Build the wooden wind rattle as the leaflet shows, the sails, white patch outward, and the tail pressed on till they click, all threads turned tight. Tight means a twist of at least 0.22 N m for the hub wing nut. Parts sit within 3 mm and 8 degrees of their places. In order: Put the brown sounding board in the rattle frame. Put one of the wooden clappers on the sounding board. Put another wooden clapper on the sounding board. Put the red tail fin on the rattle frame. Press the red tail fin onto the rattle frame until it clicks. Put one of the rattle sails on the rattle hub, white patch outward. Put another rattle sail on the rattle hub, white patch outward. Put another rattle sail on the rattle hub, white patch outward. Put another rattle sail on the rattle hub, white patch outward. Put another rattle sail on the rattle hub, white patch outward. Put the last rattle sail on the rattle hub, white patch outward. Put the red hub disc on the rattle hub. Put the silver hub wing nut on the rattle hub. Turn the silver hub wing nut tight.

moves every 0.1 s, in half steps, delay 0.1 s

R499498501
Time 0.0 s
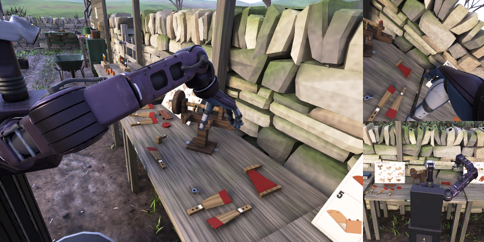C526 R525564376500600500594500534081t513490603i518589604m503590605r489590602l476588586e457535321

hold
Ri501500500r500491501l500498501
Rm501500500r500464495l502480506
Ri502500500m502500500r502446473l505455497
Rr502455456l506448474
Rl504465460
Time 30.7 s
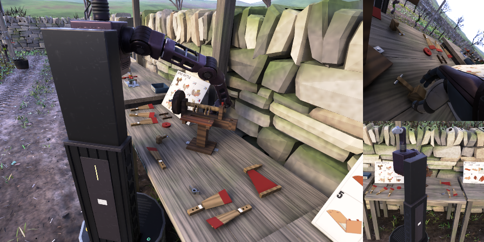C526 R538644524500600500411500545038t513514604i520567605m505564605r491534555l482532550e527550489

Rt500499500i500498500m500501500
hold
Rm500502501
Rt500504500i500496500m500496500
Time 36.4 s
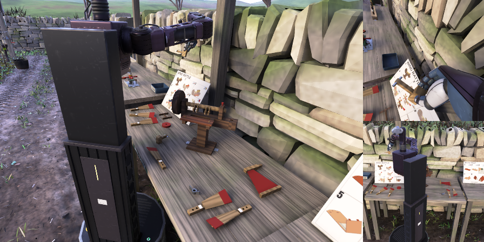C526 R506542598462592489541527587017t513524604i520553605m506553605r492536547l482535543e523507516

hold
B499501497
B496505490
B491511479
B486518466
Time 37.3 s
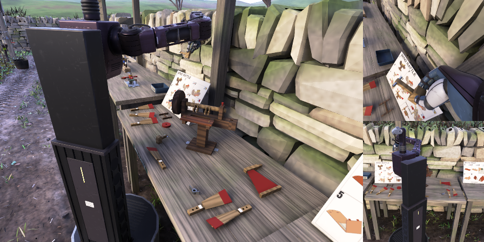C526 R511541578461592494553527581017t513524604i520553605m506553605r492536547l482535543e518506495

B471538426
B470540422
B470542420
B470543419
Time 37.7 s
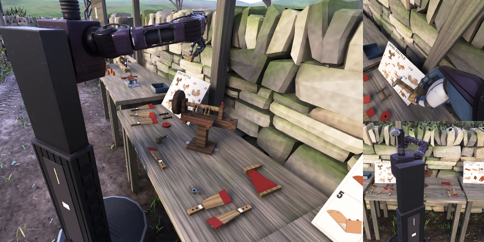C526 R515542542461592504571527565017t513524604i520553605m506553605r492536547l482535543e497507456

B470541422
B471538426
B474535431
B476532438
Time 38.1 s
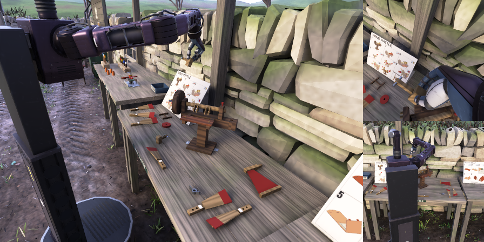C526 R509541509463592513584527548017t513524604i520553605m506553605r492536547l482535543e474507429

Rt503522492m498489495 B479528446
B482523455
B487517467
B490512477
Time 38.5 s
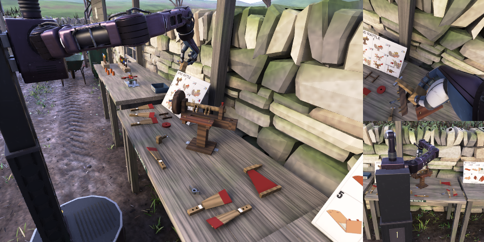C526 R502541488466592518590527534016t513524604i520553605m504553605r492536547l482535543e457507416

B495506489
hold
hold
hold
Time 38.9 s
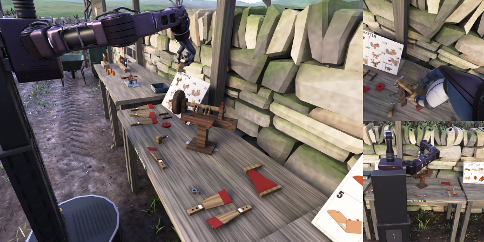C526 R500542484466592519591527532016t514524604i519553605m504552605r492536547l482535543e454507414

hold
R493496501500500500500t501522492m501490496
hold
hold
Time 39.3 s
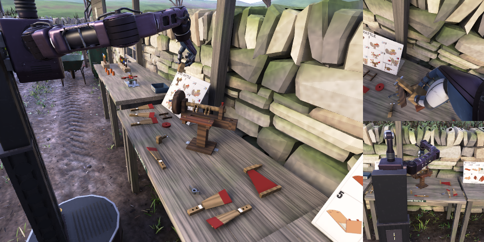C526 R500542484466592519591527532016t513524604i519553605m505553605r492536547l482535543e454507414

R499500501
hold
hold
R514508495497506497500
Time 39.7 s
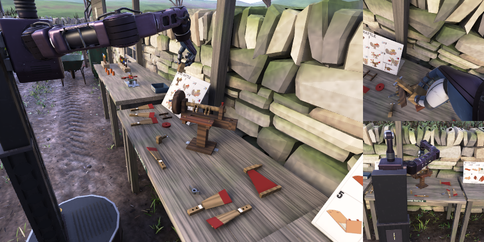C526 R501542484466592519591527532017t513524604i520553605m505553605r492536547l482535543e454507414

R536520488494512494500
R563538481490522493500
R578550474486528488500
R581558469485534487500
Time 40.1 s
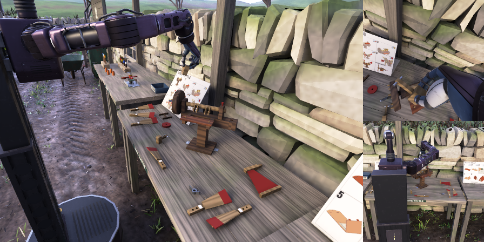C526 R509547481471594518594525521017t513524604i520553605m505553605r492536547l482535543e456509419

R574560465483536486500
R560562461482538484500
R543562461482538484500
R528564459482538484500
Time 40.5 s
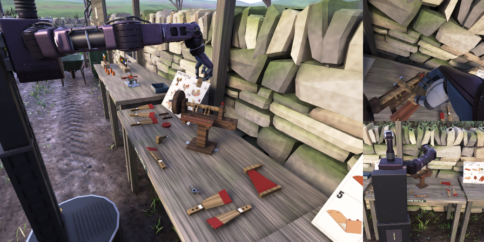C526 R524559475483598513598518496017t513524604i520553605m505553605r492536547l482535543e457513425

R513562459483536483500e501512501
R496560459483536483500e500514492
R485558459483534486500e499514490
R481562469487526490500
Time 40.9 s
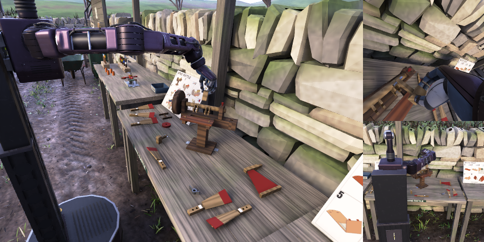C526 R527572466496600505595505470017t513524604i520553605m505553605r492536547l482535543e457516424

R485564481492516494500
R490550493
R494534497499502499500
R497518500
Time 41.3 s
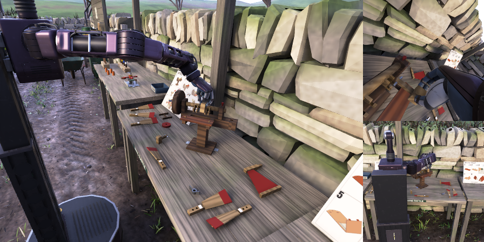C526 R525583462500600500592500461017t513524604i520553605m505553605r492536547l482535543e457520424

R497510500
R496504501
hold
hold
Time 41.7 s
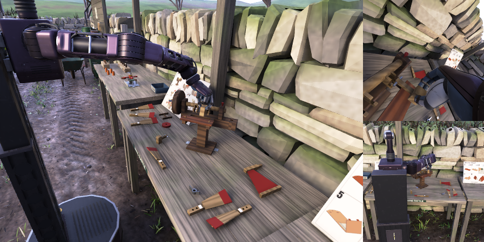C526 R525585462500600500592500461017t513524604i520553605m505553605r492536547l482535543e457521424

R497498500
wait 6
R499496501503500497500
R499494501506500494500
R497494500509500494500
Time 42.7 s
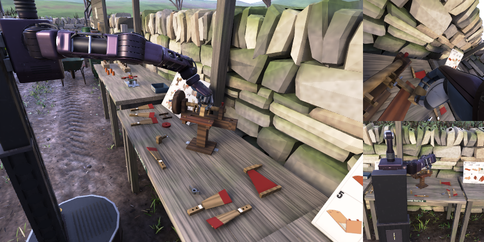C526 R525585462501600501592499461017t513524604i520553605m505553605r492536547l482535543e457521424

R496494499509500494500
R499494499510498493500
R497494500509498492500
R497494500507498493500t500521492
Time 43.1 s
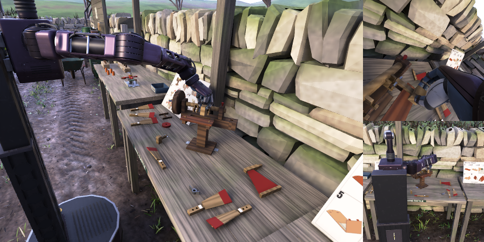C526 R525584462506600508592498461017t513524604i520553605m505553605r492536547l482535543e456521420

hold
R497496500503500497500
hold
R497498500501500499500
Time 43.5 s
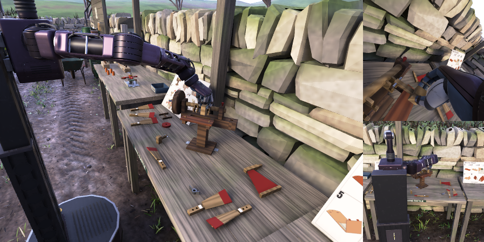C526 R525584462508599510592497462016t512524604i520553605m505553605r492536547l482535543e456521418

hold
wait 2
Rt503521493i499490497m499488495
hold
hold
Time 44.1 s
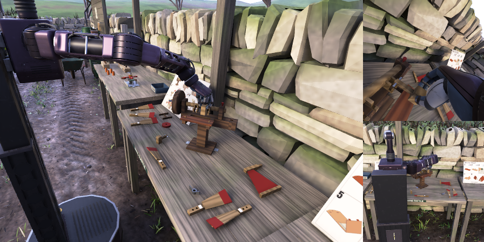C526 R526584462508599510592497462017t512524604i520553605m505553605r492536547l482535543e456521418

R497506503501504499500
R497512503501508496500
R497518503
R497516503501504499500
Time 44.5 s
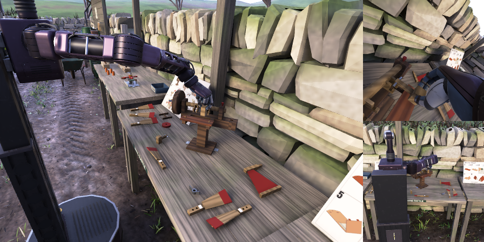C526 R526586463510599511591495459017t513524604i520553605m505553605r492536547l482535543e456523419

R497514503500502500500
R497510506
R497508506
R499506504
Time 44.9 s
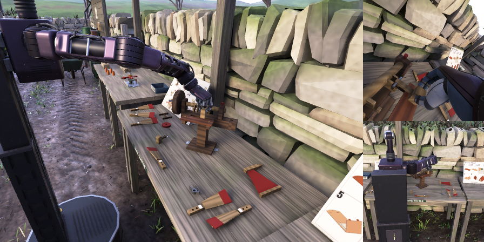C526 R526589463510599511591495458017t513524604i520553605m505553605r492536547l482535543e456524420

R499506504
R497506506
R499504504
R500504503
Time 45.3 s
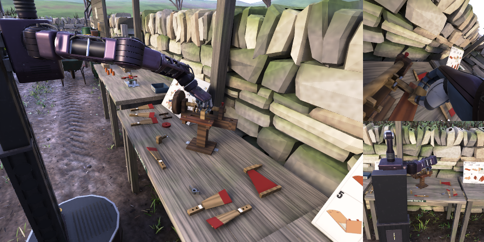C526 R526590463510599511590495458017t512523604i520553605m505553605r492536547l482535543e457525421

R500506503
R499508504
R499510504
R499512504
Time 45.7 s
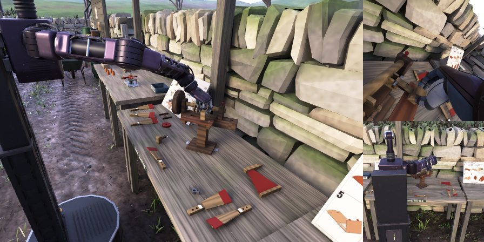C526 R526591463510599511590495458016t512524604i520553605m505553605r492536547l482535543e457525421

R500512506
Rt504522492m500489495
hold
R498502507
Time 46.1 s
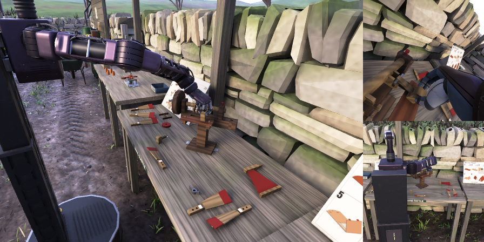C526 R526593463510599511590495457016t511524604i520553605m505553606r492536547l482535543e457526421

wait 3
R501494507t505522493
R500486508
R500480508499500501500e503484506
R498480507494500503500
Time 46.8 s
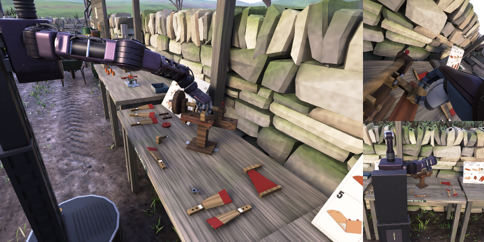C526 R526592463510599511590495458017t512524604i520553605m505553605r492536547l482535543e457526421

R500482506491498506500
R500484506489498505500
R499484504489500505500
R499484504489500505500
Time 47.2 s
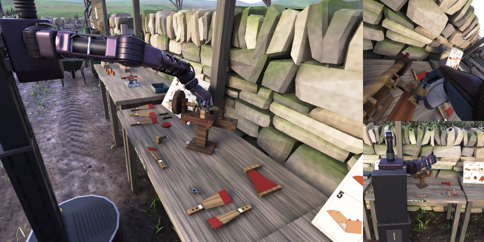C526 R526588464507600506591496458017t513523604i520553606m506553605r492536547l482535543e457523423

R500484503490500507500
R497486503490498507500
R499486501489500505500
R497486503489500505500
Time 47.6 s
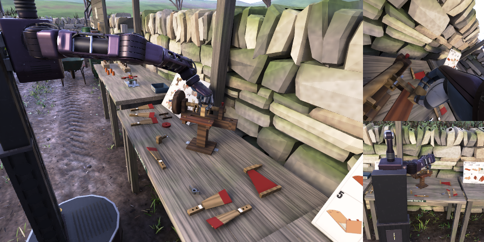C526 R526586464502600498591497459017t514524605i520553606m506552605r492536547l482535543e458522428

R499486501490500504500
R496488501493500504500
R497492500494500503500
R497494500
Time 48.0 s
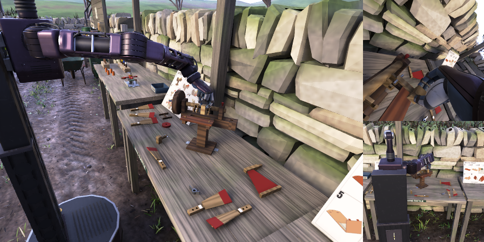C526 R526584464500600492591497459017t514524605i520553606m506552605r492536547l482535543e458521430

hold
hold
hold
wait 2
R497498500503498500500
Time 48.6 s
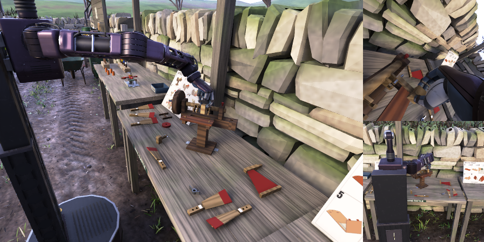C526 R526583464499600491591497459017t514524605i520553606m506552605r492536547l482535543e458521431

R496498499506494497500
R494500497509494497500
R493500496510494496500
R496500496511494497500
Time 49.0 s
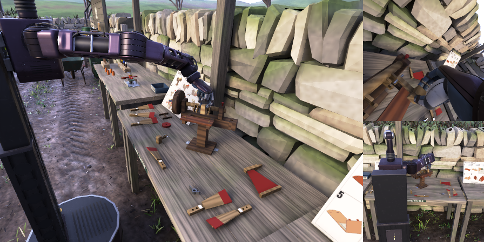C526 R526583463501600496593498462017t514524605i520553606m506552605r492536547l482535543e457521426

R496500496510494496500
R497500497509494497500
R496500499507496499500
R496498499504498499500
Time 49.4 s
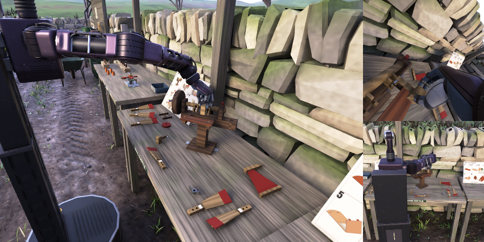C526 R526584463502600502594499466017t514524605i520553606m506552605r492536547l482535543e457521422

R496498499503498497500
hold
hold
Rt501522492m499490496
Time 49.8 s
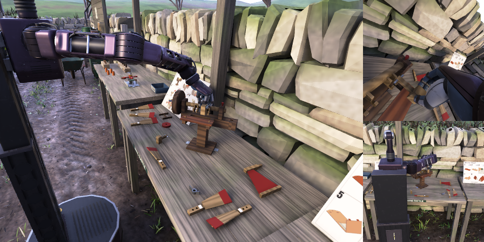C526 R525584462503600503594498467017t514524605i520553606m506552605r492536547l482535543e457521421

hold
hold
R497510503501500501500
R497520503
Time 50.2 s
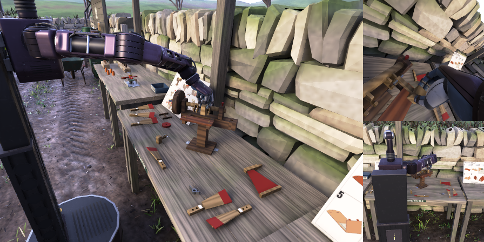C526 R525585463503600503594498467017t513524604i520553606m505553605r492536547l482535543e457521421

R497522503
R499516504
R498510507
R498508507
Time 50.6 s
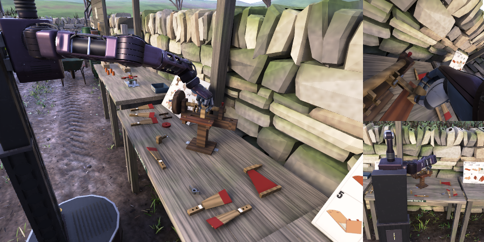C526 R526588463502600504594499467017t513524604i520553606m505553605r492536547l482535543e457523423

R497508506
R497506503
R499506501
R499504501
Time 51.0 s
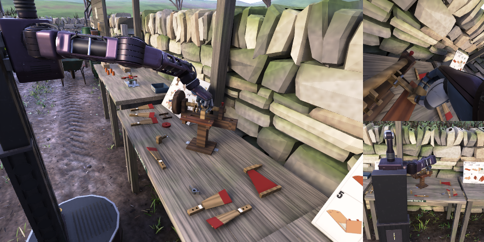C526 R526590463502600504594499466017t512524604i520553606m505553605r492536547l482535543e457524423

R499506501
R497506503
R497510503
R499512504
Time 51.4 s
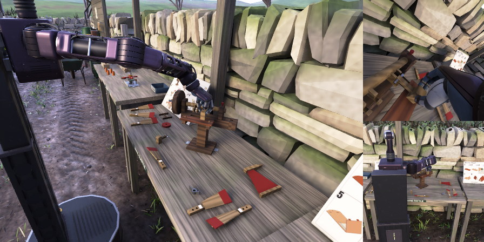C526 R526591463502600504594499466017t512524604i520553606m505553606r492536547l482535543e457525423

R499510504
R500508506500500500500
hold
Rt505521492i499490496
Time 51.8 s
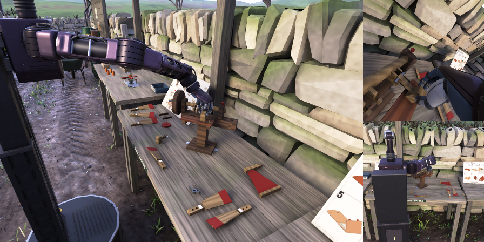C526 R526593463503600504594499466016t511524604i520553606m505553606r492536547l482535543e457526424

hold
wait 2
R497494506
R497486506
R498480507497500500500
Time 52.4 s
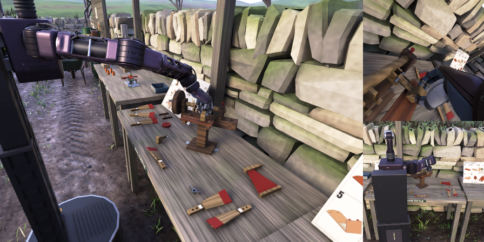C526 R526592463502600504594499466017t512524604i521553605m505553606r492536547l482535543e457525423

R498480507494502503500e501486510
R500480506491504503500e503486517
R499482504489504503500e504490521
R499482504489504503500e504488524
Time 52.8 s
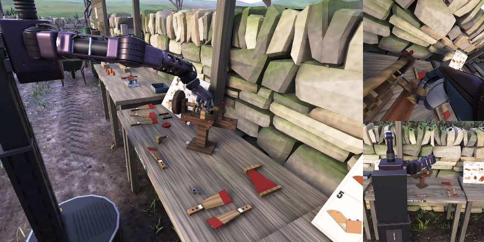C526 R526589463501600501594499465017t513524604i521553605m505553606r492536547l482535543e457523425

R497484503487504504500e501494521
R497486503487504504500e501494524
R497486503489504503500e502496523
R497484503489502503500e502492523
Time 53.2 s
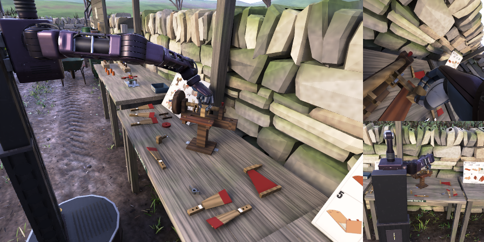C526 R526587464499600492593498463017t514524604i521553605m505553605r492536547l482535543e458522430

R497486500489502503500e502500520
R497486500490504504500
R497490500491504503500
R496492501
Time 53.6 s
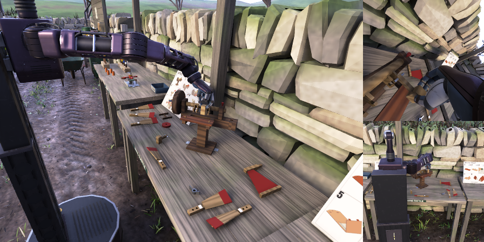C526 R526584463496599485592498461017t514524604i521553605m505553605r492536547l482535543e458521435

R497494503497500500500
R497496500497500500500
hold
hold
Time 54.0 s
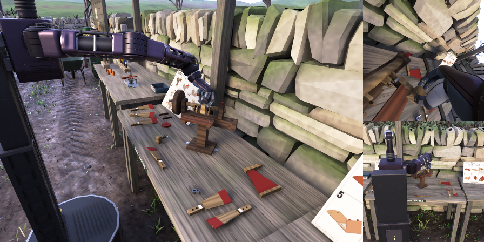C526 R526583464495598482592497460017t514524604i521553605m505553605r492536547l482535543e458521435

hold
hold
R494498500504498499500
R496498499507496499500
R494500497509494497500
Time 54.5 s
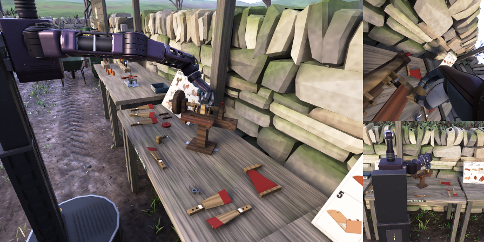C526 R526583463496599484592498461017t514524604i521553605m505553605r492536547l482535543e458521434

R494500497510494496500
R494500497510494496500
R496500496510494496500
R497500497509496497500
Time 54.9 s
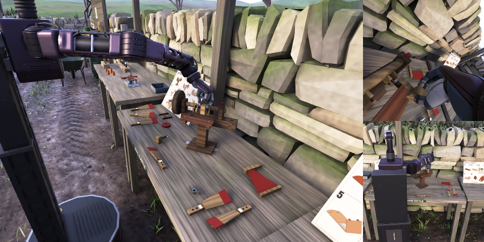C526 R525584463499600490594498465017t514524604i521553605m505553605r492536547l482535543e458521428

R496500499506496497500
R496500499504498499500
hold
R497498500
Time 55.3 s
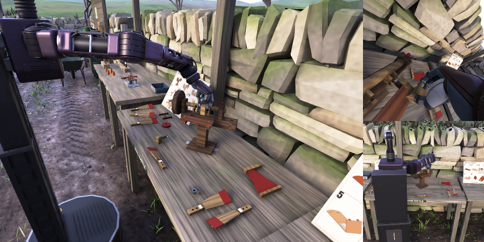C526 R525584462500600494594498467017t514524604i521553605m505553605r492536547l482535543e457521426

hold
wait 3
R499510501
R500520503499502501500
R499522504
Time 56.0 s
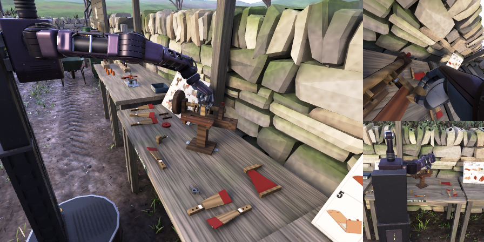C526 R526585463500600494594498466017t514524604i521553605m505553605r492536547l482535543e457521426

R499516504
R499510504
R500506506
R499506504
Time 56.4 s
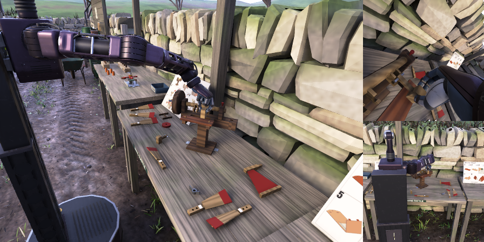C526 R526589463499600493594499466017t514524604i521553605m505553605r492536547l482535543e458523428

R497508503
R496506501
R499504501
R497504500
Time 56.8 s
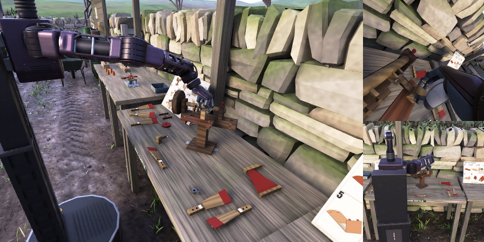C526 R526591464499600493594499466017t514524604i521553605m505553605r492536547l482535543e458524430

R497506500
R497508500
R497508500
R496506501
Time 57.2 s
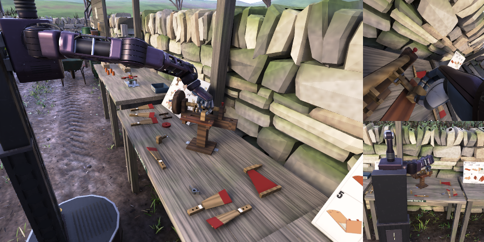C526 R526592464499600493594499466017t514524604i521553605m505553605r492536547l482535543e458526430

R496504501
hold
hold
hold
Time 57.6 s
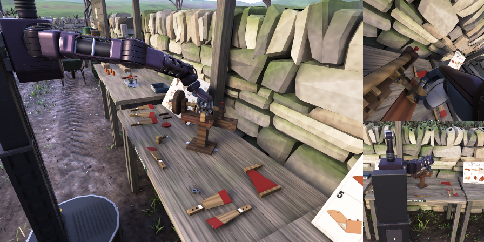C526 R526593464499600493594499466017t514524604i520553605m506552605r492536547l482535543e458526430

hold
Rt502521492i497489496m500489495
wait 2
Rt501511497i499494499m499494498
Rt500501500i501500500m499500500
Rt500498500i501502500m499502500
Rt500496500i501504500m500504500
Rt500491500i500511500m500512500r500500501l500500501
